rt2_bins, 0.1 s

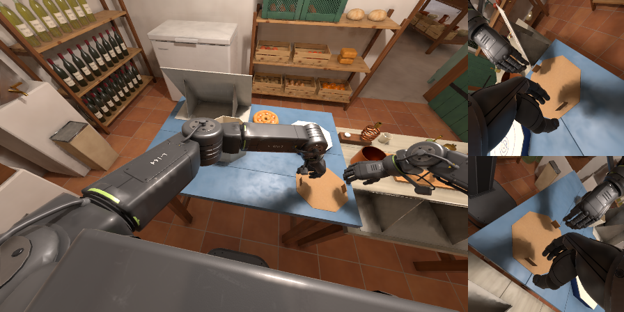R 461 -383 81, 13 -22 -97, 4 98 -22, 38, tips 13 14 104, 18 65 105, 3 65 106, -10 66 102, -24 67 92. L 463 -199 82, 13 23 -96, -2 97 23, 38, tips 12 -14 104, 18 -64 105, 3 -65 106, -11 -66 102, -23 -68 92. Base. Camera 126 10 599, 58 11 -81, 18 -98 0

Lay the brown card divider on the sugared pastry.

0 128 128 127 127 129 128 128 128 128 128 128 128 128 128 128 128 128 128 128 128 128 128 128 129 126 128 128 128 129 128 128 128 128 128 128 128 128 128 128 128 128 128 128 128 128 128 128
